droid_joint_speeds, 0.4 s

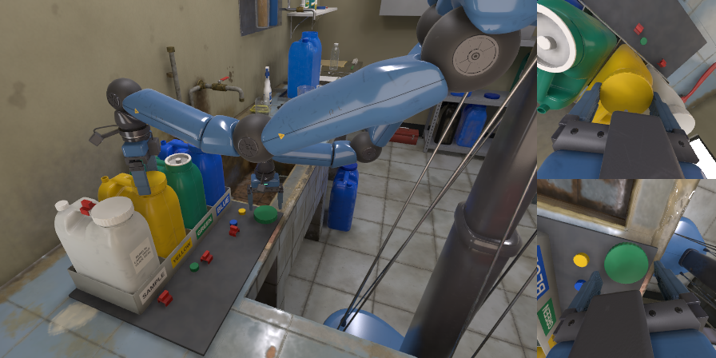R joints -19 15 78 -1 -94 83, 491 -93 383, 0 0 -100, -90 -44 0, 94. L joints 2 54 52 1 -107 -153, 693 209 623, 0 0 -100, -48 88 0, 85. Torso joints 826. Base. Camera 148 698 1039, 33 -78 -53, -93 -38 -1

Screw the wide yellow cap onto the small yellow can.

[0.00, 0.00, 0.00, 0.00, 0.00, 0.00, 0.00, 0.01, -0.01, 0.03, 0.01, -0.01, -0.40, 0.00, 0.000, 0.000, 0.000, 0.000]
